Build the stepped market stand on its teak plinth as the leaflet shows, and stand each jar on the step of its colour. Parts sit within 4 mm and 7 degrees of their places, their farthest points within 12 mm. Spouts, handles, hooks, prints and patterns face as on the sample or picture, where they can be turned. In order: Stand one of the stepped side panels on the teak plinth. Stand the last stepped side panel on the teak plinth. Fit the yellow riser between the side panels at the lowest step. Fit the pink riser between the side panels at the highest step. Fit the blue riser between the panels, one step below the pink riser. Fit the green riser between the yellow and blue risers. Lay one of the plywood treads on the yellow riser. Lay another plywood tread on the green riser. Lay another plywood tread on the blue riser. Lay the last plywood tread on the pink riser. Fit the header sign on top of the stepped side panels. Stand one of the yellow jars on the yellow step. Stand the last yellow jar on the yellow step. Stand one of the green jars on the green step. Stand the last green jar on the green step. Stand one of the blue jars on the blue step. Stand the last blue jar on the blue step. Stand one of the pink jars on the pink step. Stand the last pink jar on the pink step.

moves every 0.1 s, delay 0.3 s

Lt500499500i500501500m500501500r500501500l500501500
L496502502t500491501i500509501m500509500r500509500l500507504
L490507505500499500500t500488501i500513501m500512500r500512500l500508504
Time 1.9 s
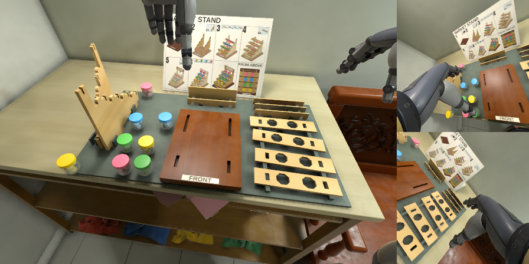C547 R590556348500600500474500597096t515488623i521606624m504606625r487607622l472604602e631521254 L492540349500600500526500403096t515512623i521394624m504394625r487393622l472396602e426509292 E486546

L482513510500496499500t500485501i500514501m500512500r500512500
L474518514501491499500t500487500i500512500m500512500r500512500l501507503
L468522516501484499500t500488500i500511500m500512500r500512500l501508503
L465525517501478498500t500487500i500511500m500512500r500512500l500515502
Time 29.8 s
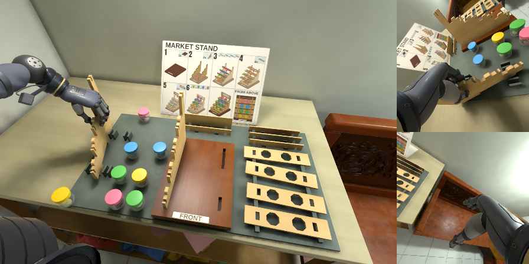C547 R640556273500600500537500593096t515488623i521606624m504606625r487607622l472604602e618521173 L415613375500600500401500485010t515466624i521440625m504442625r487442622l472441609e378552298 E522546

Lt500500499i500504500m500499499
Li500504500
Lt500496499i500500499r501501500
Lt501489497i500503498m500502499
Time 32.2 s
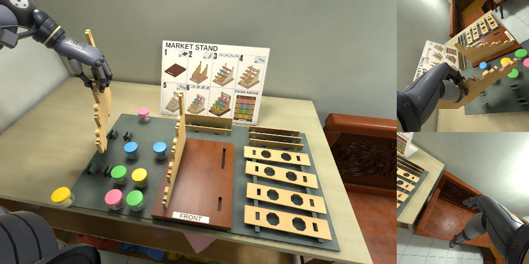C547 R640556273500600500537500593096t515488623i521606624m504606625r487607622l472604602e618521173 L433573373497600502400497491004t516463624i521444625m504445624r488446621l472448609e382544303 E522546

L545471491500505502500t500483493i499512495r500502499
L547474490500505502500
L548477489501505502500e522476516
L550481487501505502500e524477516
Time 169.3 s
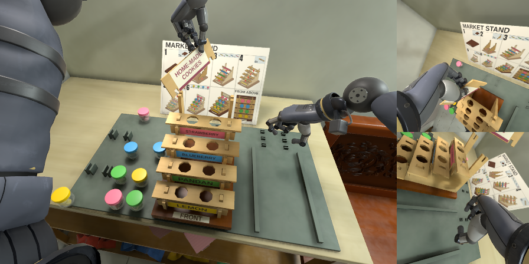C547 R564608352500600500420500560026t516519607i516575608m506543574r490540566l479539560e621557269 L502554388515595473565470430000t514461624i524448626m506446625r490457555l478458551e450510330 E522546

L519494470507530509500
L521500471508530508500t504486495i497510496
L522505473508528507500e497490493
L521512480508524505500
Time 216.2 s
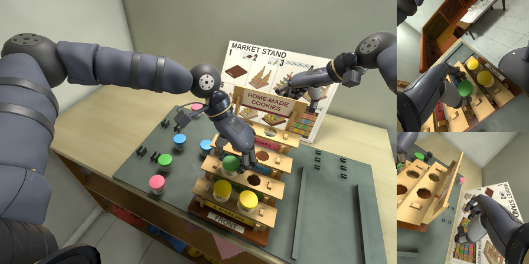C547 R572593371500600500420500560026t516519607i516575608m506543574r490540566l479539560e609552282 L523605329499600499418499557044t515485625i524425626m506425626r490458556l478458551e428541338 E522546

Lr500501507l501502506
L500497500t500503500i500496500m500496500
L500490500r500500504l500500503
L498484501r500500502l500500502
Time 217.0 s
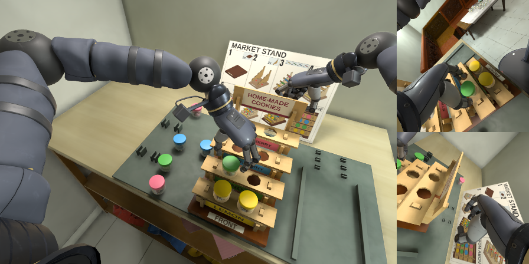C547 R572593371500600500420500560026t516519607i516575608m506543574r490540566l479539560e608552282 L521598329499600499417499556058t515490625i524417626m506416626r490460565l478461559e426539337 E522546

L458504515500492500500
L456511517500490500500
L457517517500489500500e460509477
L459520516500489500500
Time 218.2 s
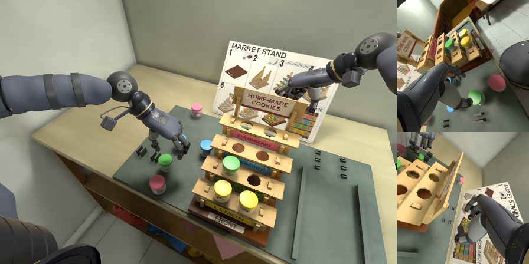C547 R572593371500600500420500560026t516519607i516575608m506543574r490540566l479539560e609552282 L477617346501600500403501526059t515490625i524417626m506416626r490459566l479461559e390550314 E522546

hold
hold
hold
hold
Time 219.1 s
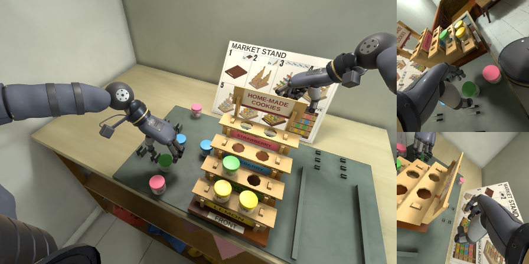C547 R572593371500600500420500560026t516519607i516575608m506543574r490540566l479539560e609552282 L474624347499600500403499525059t515490625i524417626m506416626r490459566l479461559e390552315 E522546

L500507500
hold
hold
L500500500
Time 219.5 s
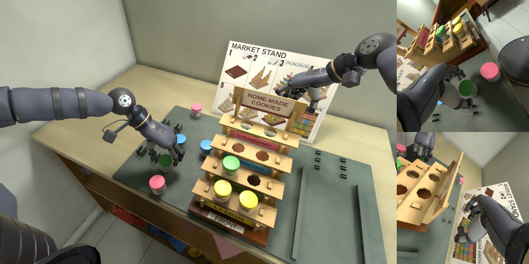C547 R572593371500600500420500560026t516519607i516575608m506543574r490540566l479539560e609552282 L474628348499600500403499525059t515490625i524417626m506416626r490459566l479461559e390553315 E522546

hold
Lt500496500i500504500m500505500
Lt500495500i500505500
L500501499m500506500
Lt500496500i500506500m500506500
Lt500496500i500506500m500506500
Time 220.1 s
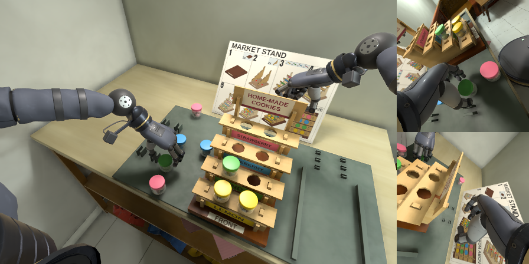C547 R572593371500600500420500560026t516519607i516575608m506543574r490540566l479539560e609552282 L474628348500600500403500525052t515487625i524420626m506420626r490459566l479461559e391553315 E522546

L500500500t500496500i500506500m500506500
Lt500496500i500506500m500506500
Lt500500499i500507500m500501500
Lt500496499i499502499m500502499
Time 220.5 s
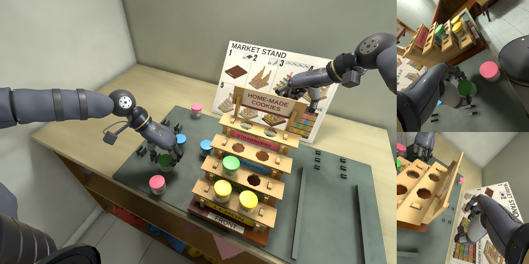C547 R572593371500600500420500560026t516519607i516575608m506543574r490540566l479539560e609552282 L474628347500600500403500525042t515483625i524426626m506427626r490459566l479461559e390553315 E522546

Lt501490499i499503499m500504498r500500498l500500498
Lt502485498i499504499m500505498r500500497
L500499500t501487498l501500497
L500492500t501487498i499507498m500507498r500500497
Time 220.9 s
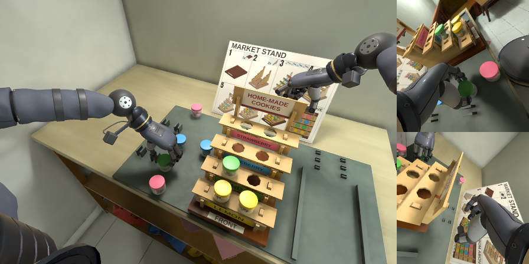C547 R572593371500600500420500560026t516519607i516575608m506543574r490540566l479539560e609552282 L474628347500600500403500525039t515483624i524428626m506429625r490459565l479461558e391553315 E522546

L501484499r500500497l501499498
L507474496501501500500l500500498
L513468492500502500500t500488498r500500497l500500498e503489502
L521463489499505500500e508487508
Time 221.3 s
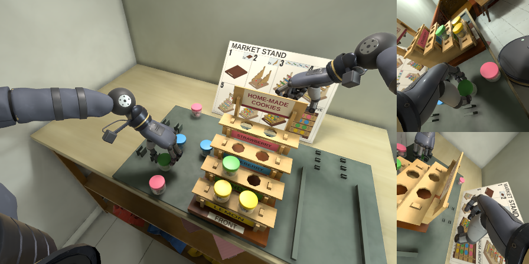C547 R572593371500600500420500560026t516519607i516575608m506543574r490540566l479539560e609552282 L474625347500600500403500525038t515482624i524428625m506429625r490460562l479460556e390553315 E522546

L527462486499509501500r500499497l500499498e513486513
L532463484499512501500e520484518
L534465483499513501500
L535467483499513501500i500506499r500499498l500499499
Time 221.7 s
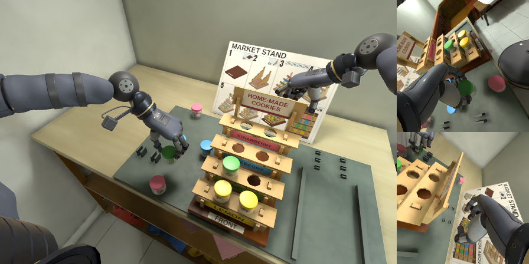C547 R572593371500600500420500560026t516519607i516575608m506543574r490540566l479539560e609552282 L483610343499600500405499533039t515482624i524429625m506429625r490459559l479460553e393548318 E522546

L536470483499513500500
L537473482499513500500
L539475482500514500500r499499499l500499499
L541479482500514500500
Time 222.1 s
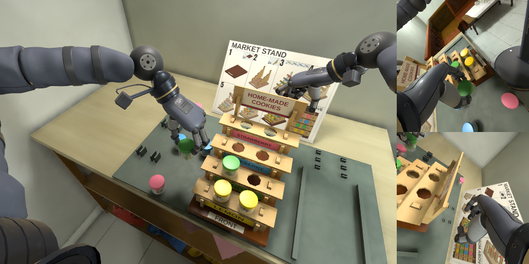C547 R572593371500600500420500560026t516519607i516575608m506543574r490540566l479539560e609552282 L500594335498600499415499552039t515482624i524429625m506429625r490458556l478459552e405540327 E522546

L543484482500514499500
L545491482500513499500
L546498483500513499500
L543509485500511499500
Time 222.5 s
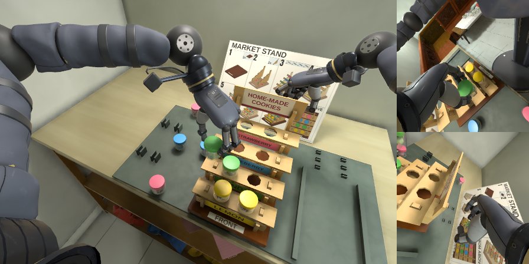C547 R572593371500600500420500560026t516519607i516575608m506543574r490540566l479539560e608552282 L518586327498600499428499569039t515482624i524429625m506429625r490457556l478458551e423535335 E522546

L538519488500510499500
L527526492500507499500
L516528496500504499500
L506524499
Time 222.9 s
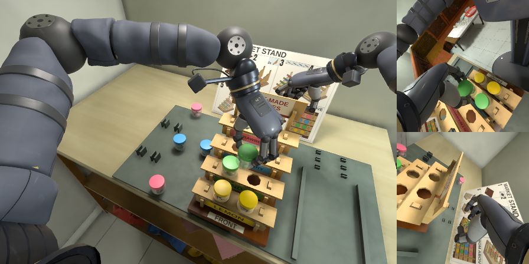C547 R572593371500600500420500560026t516519607i516575608m506543574r490540566l479539560e608552282 L535591321498600500440499580039t515482624i524429625m506429625r490457556l478458551e444536340 E522546

L501517499
L500508500
hold
L500500500
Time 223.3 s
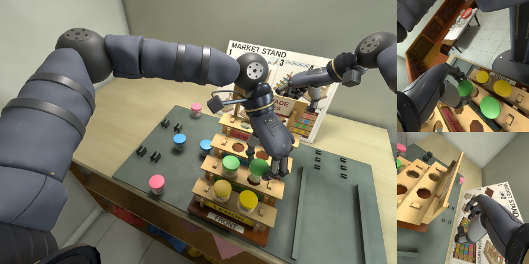C547 R572593371500600500420500560026t516519607i516575608m506543574r490540566l479539560e609552282 L538600321499600500442500581039t515482624i524429625m506429625r490457556l478458551e450541341 E522546

hold
L499500500501500500500
L499502501
L500503501502500499500
L500504501
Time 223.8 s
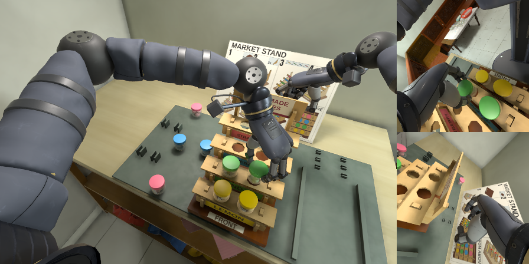C547 R572593371500600500420500560026t516519607i516575608m506543574r490540566l479539560e609552282 L538600321499600500442499581039t515482624i524429625m506429625r490457556l478458551e450541341 E522546

L500503500
L500504500
L500505500
L500505500
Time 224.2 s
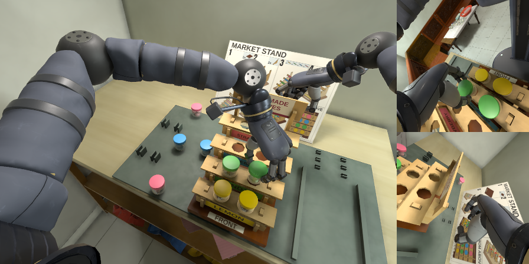C547 R572593371500600500420500560026t516519607i516575608m506543574r490540566l479539560e609552282 L538602321500600502442498581039t515482624i524429625m506429625r490457556l478458551e449542341 E522546

L500505500
L500505499
L500504499
hold
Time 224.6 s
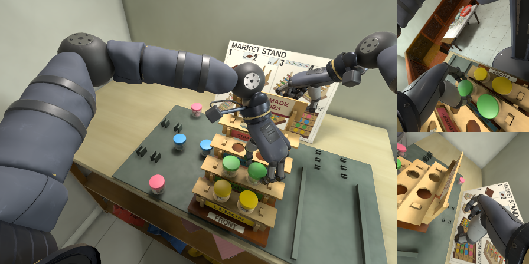C547 R572593371500600500420500560026t516519607i516575608m506543574r490540566l479539560e609552282 L538604321500600502442498581039t515482624i524429625m506429625r490457556l478458551e449543342 E522546

L500501500
hold
hold
Lt500490499i499505500m500505499
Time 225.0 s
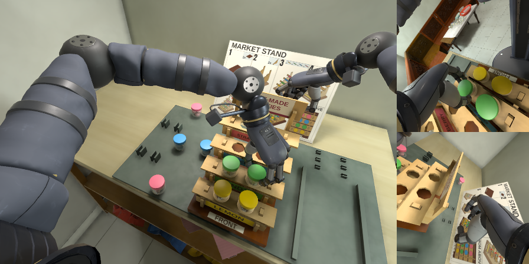C547 R572593371500600500420500560026t516519607i516575608m506543574r490540566l479539560e609552282 L538605321500600502442498581039t515482624i524429625m506429625r490457556l478458551e450543342 E522546

Lt500497500i500502500m500502500
Lt500501500i500499500m500499500
Lt500502500i500498500m500498500
L499500500t500503500i500496500m500496500
Lt500504500i500495500m500496500
Li500494500m500493500r500500503l501502503
Lt500501500r500501504l501503504
Lr500502507l500501504
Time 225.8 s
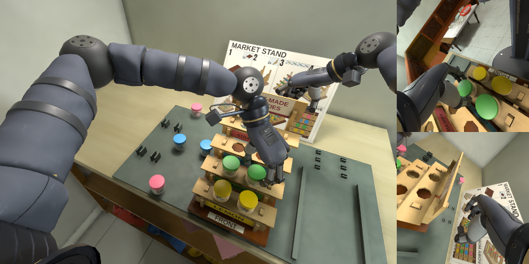C547 R572593371500600500420500560026t516519607i516575608m506543574r490540566l479539560e609552282 L538605321500600502442498581047t515486625i524424626m506425626r490457556l478458551e449543342 E522546

L500497500t500502500i499496500m500496500r500501504l500501502
L500489500r500500504l500500502
L499481501r500500502e498485498
L493476503r500500502l501500502e493485498
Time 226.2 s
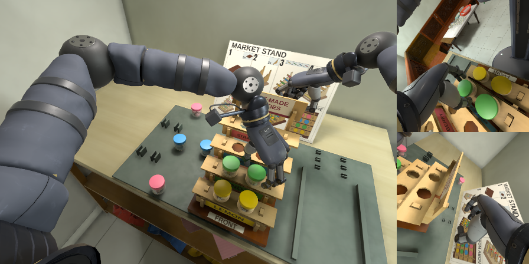C547 R572593371500600500420500560026t516519607i516575608m506543574r490540566l479539560e609552282 L538604321500600502442498581055t515488625i524419626m506418626r490459562l478460555e449543342 E522546

L485475509501502500500r500500502
L475474518503506498500l501500502
L468476528506512496500r500501501
L465480535507518494500
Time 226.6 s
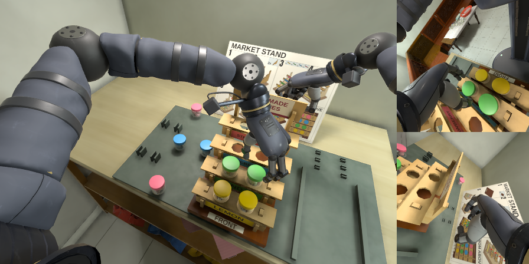C547 R572593371500600500420500560026t516519607i516575608m506543574r490540566l479539560e608552282 L535596323500600503443498582058t515490624i523417626m506417626r490459565l478460557e446539341 E522546

L465485539508523493500l500501501
L468492543507525492500
L471499545504526492500l500500501
L474509546502526493500
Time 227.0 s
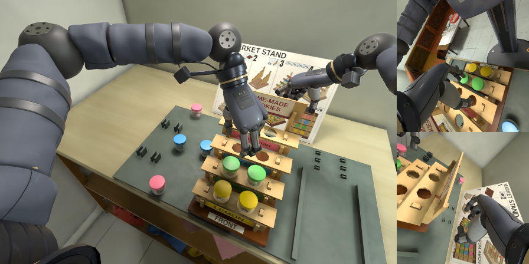C547 R572593371500600500420500560026t516519607i516575608m506543574r490540566l479539560e609552282 L519587340513598512468492594058t515490624i523417626m506417626r490460566l479461559e434538339 E522546

L479519544500526494500
L485530536498525495500
L491539526497524497500
L497548515496523499500
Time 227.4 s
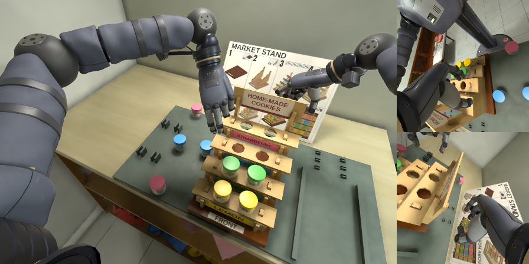C547 R572593371500600500420500560026t516519607i516575608m506543574r490540566l479539560e609552282 L510590356526596508500492600058t515490624i523417626m506417626r490460566l478461560e434544340 E522546

L500551507496521501500
L501547502497515501500
L501538500498509501500
L500528500499505500500
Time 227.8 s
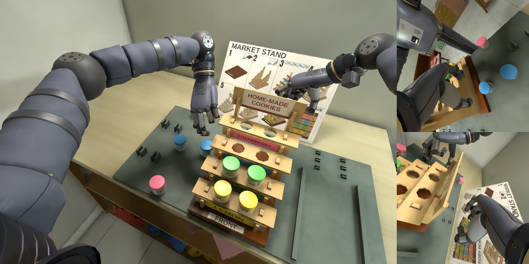C547 R572593371500600500420500560026t516519607i516575608m506543574r490540566l479539560e609552282 L508609363529595492533498594058t515490624i523417626m506417626r490460566l478461560e445554342 E522546

L500518500
L500509500501500500500
hold
hold
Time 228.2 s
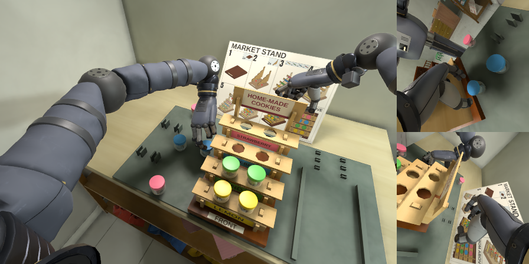C547 R572593371500600500420500560026t516519607i516575608m506543574r490540566l479539560e609552282 L508622364528595487541500591058t515490624i523417626m506417626r490460566l478461560e450560342 E522546

L500504500
L500508499499500500500
L500511499
L500511500
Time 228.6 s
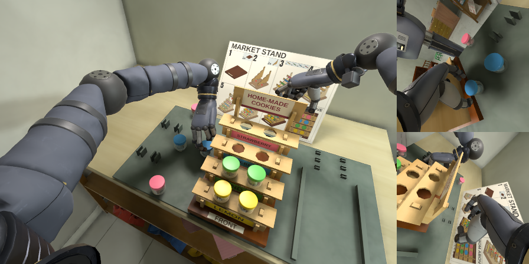C547 R572593371500600500420500560026t516519607i516575608m506543574r490540566l479539560e609552282 L508623364528595488541500591058t515490624i523417626m506417626r490460566l478461560e450561342 E522546

L500509500
L500507500
hold
hold
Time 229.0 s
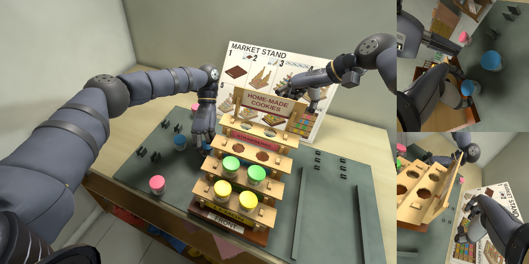C547 R572593371500600500420500560026t516519607i516575608m506543574r490540566l479539560e609552282 L508627363528595487541500591058t515490624i523417626m506417626r490460566l478461560e451563341 E522546

hold
L500501499t500495500i500505500m500505500
hold
Li500505500m500506500
Lt500496500i500505500m500506500
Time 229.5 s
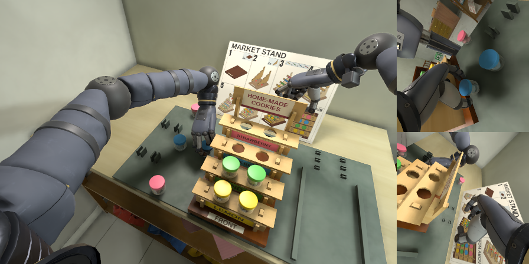C547 R572593371500600500420500560026t516519607i516575608m506543574r490540566l479539560e609552282 L508628363528595487541500591056t515489625i523418626m506418626r490460566l478461560e452564341 E522546

L500500500t500496500i500505500m500506500
Lt500496500i500506500m500506500
Lt500496500i500506500m500506500
Lt500499500i500501500m500501500
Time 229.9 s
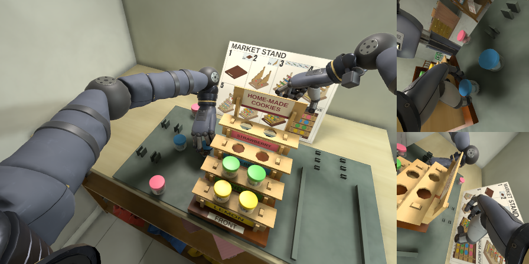C547 R572593371500600500420500560026t516519607i516575608m506543574r490540566l479539560e609552282 L508629363528595487541500591043t515483625i523425626m506426626r490460566l478461560e452564341 E522546

Lt501494499i500502499m500502499r500500499l501500499
Lt501489498i500504499m500504498r500500497l501500497
L500499500t501487498i500505499m500505498
L500490500r500500497l501500497
L500479500t501488498i499507499m500507498r500500497l501500497
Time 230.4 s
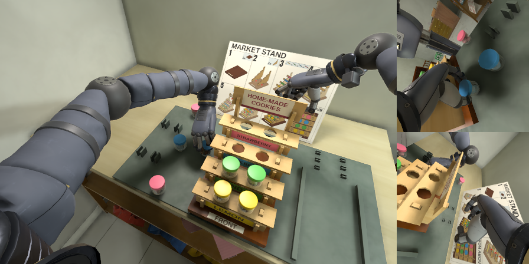C547 R572593371500600500420500560026t516519607i516575608m506543574r490540566l479539560e609552282 L508629363528595487541500591039t515482624i524427625m506428626r490460565l479461559e452564341 E522546

L499468500500498499500e491482502
L499461499500495496500r500500497l500500498e484479502
L499453499500490492500
L498448499500485489500r500499497l500500498
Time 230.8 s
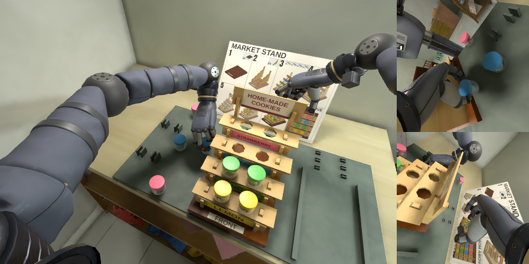C547 R572593371500600500420500560026t516519607i516575608m506543574r490540566l479539560e608552282 L508618363530595488539500592038t515482624i524428626m506429625r490460561l479461555e450559342 E522546

L497447499501483489500
L498449498501482489500
L499456498501484491500r500499499l500499499
L501463497501486494500
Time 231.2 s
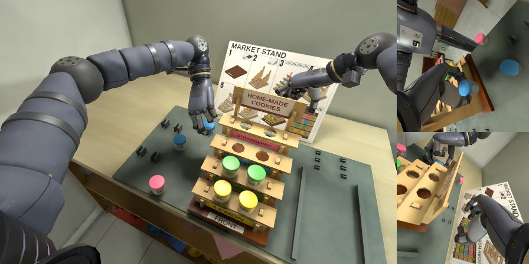C547 R572593371500600500420500560026t516519607i516575608m506543574r490540566l479539560e609552282 L508599363543590496521495598038t515482624i524428626m506429625r490460558l479461553e436551341 E522546

L508470493501487496500
L516474486501486498500r500499499l500499499
L527474478500484500500
L534474471499481502500e502480498
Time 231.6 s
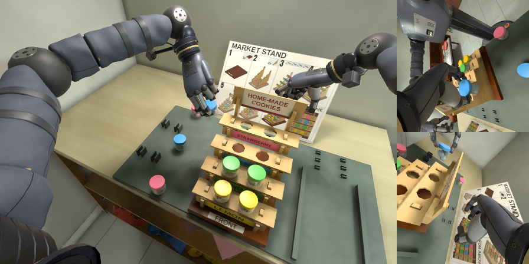C547 R572593371500600500420500560026t516519607i516575608m506543574r490540566l479539560e609552282 L510581361551585510495491600038t515482624i524428626m506429625r490459557l478460552e425546338 E522546

L535474469497480504500r499498499
L533474470496481505500
L527477474495485506500
L519481480495488505500
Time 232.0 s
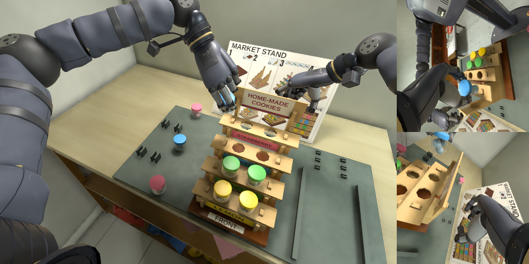C547 R572593371500600500420500560026t516519607i516575608m506543574r490540566l479539560e609552282 L522571352545587520472492596038t515482624i524428626m506429625r490458556l478459551e426538337 E522546

L510489486496492504500
L503498490497494503500
L499512494496493503500
L497524498495492503500
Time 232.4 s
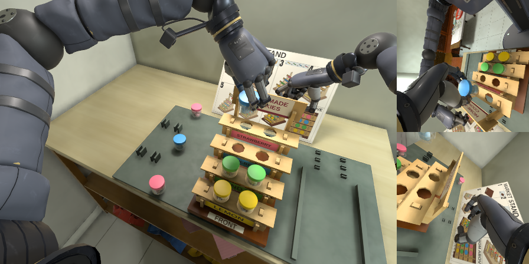C547 R572593371500600500420500560026t516519607i516575608m506543574r490540566l479539560e608552282 L530563343534592522455495589038t515482624i524428626m506429625r490457556l478459551e431531337 E522546

L497537501495492503500
L499545501496493503500
L500544500497496502500
L500538499
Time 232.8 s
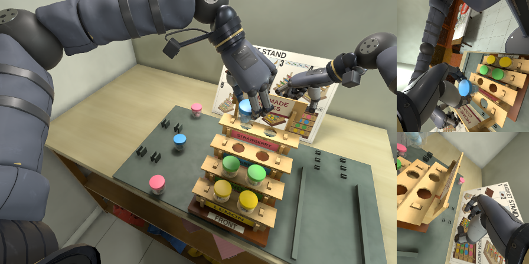C547 R572593371500600500420500560026t516519607i516575608m506543574r490540566l479539560e609552282 L529575341526595519444499583038t515482624i524428626m506429625r490457556l478459551e430534337 E522546

L499529500
L500519500
L500509500
hold
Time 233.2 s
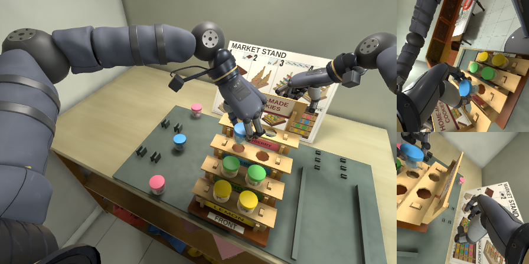C547 R572593371500600500420500560026t516519607i516575608m506543574r490540566l479539560e609552282 L529589341525595517443500582038t515482624i524428626m506429625r490457556l478459551e430541338 E522546

L500500499
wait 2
L500501501499500502500
L500503502499500503500
L501503501
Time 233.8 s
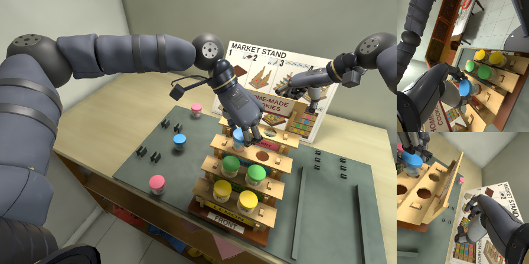C547 R572593371500600500420500560026t516519607i516575608m506543574r490540566l479539560e609552282 L529592341525595518443500582038t515482624i524428626m506429625r490457556l478459551e430542339 E522546

L500503500
L500504500
L500505500
L500505500
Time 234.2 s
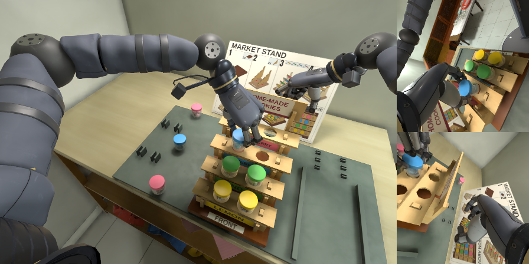C547 R572593371500600500420500560026t516519607i516575608m506543574r490540566l479539560e608552282 L529593342522596517443499582038t515482624i524428626m506429625r490457556l478459551e431542339 E522546

L500505500
L500505500
L500504500
hold
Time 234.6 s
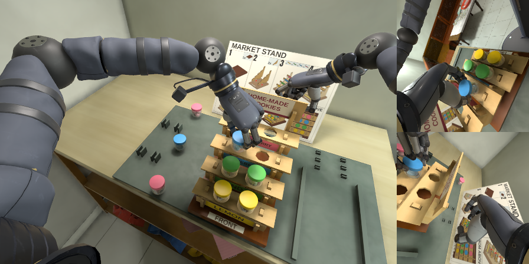C547 R572593371500600500420500560026t516519607i516575608m506543574r490540566l479539560e609552282 L529595342522596517443499582038t515482624i524428626m506429625r490457556l478459551e431543339 E522546

hold
hold
Lt500494499i499503499m500503499
Lt500499500i500500501m500501500
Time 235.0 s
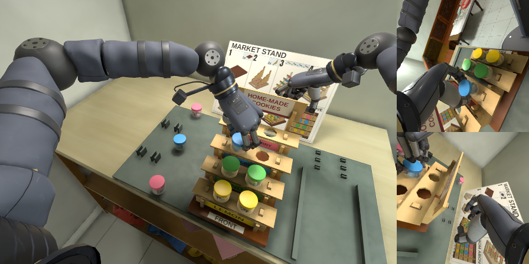C547 R572593371500600500420500560026t516519607i516575608m506543574r490540566l479539560e609552282 L529597342522596517443499582040t515483624i524427626m506428625r490457556l478459551e431544339 E522546

Lt500501500i500498500m500498500
Lt500502500i500497500m500497500
Lt500503500i500496500m500496500
Lt500505500i500493500m500493500r500501502l500500502
Lt500503500i500495500r501504504l501503503
Lt500501500r500501505l501502505
L499497500t500503500i500496500m500496500r500501503l500501503
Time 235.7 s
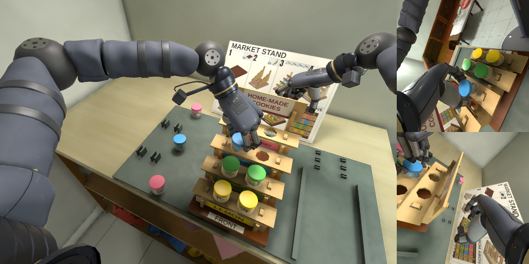C547 R572593371500600500420500560026t516519607i516575608m506543574r490540566l479539560e609552282 L529597342522596517443499582048t515486624i524422626m506423626r490457556l478459551e431544339 E522546

L499489499r500499504l500500502
L498482500500499500500t500502500l501500502
L494479503500498501500r500499503l501500502
L487481507499497501500r500500502
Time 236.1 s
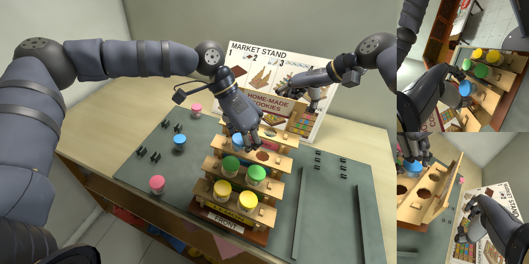C547 R572593371500600500420500560026t516519607i516575608m506543574r490540566l479539560e609552282 L529595342522596517443499582057t515489624i524417626m506418626r490459561l478461556e431543339 E522546

L478489513498494502500l500500502e483494494
L470498518497490503500r500501501e477497492
L465506520496487503500r500501501e472501490
L465512521495486503500r500501501
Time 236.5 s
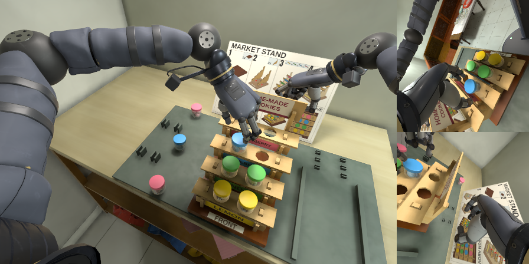C547 R572593371500600500420500560026t516519607i516575608m506543574r490540566l479539560e608552282 L523588345520597517438499579058t515490624i524416626m506417626r490459564l479461558e426539337 E522546

L466516521495485504500
L468518521495484504500
L469520520495484504500
L470522520495484503500
